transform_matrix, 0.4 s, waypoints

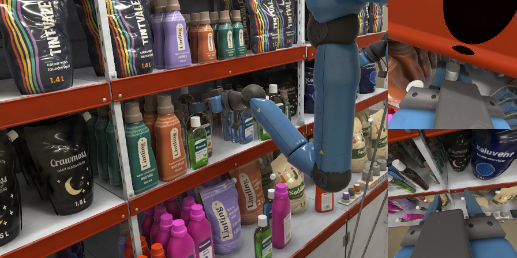R 547 -209 569, 72 35 -60, 44 -90 0, 57. L 504 431 540, 79 58 -21, 59 -81 0, 32. Base. Camera -627 782 810, 92 -27 -28, -31 -95 -8
right matrix: 0.540 0.443 0.715 0.547 0.269 -0.896 0.352 -0.209 0.797 0.002 -0.603 0.569; gripper: 0.057
left matrix: 0.172 0.592 0.787 0.504 0.120 -0.806 0.580 0.431 0.978 -0.005 -0.209 0.540; gripper: 0.032
base: 0.000 0.000 0.000

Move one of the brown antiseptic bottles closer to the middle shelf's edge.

right matrix: 0.541 0.444 0.714 0.546 0.269 -0.896 0.353 -0.209 0.797 0.001 -0.605 0.569
left matrix: 0.170 0.593 0.787 0.503 0.120 -0.805 0.581 0.430 0.978 -0.004 -0.208 0.541; gripper: 0.060
base: 0.001 0.000 0.000
